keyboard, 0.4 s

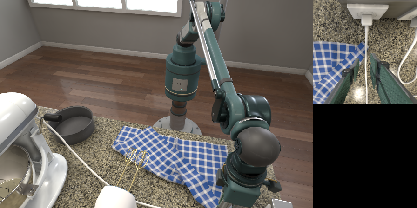R 216 632 259, 0 100 0, -24 0 -97, 32. Camera 723, 0 63 77, 100 0 0

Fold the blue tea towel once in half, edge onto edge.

> a1 r35 w22
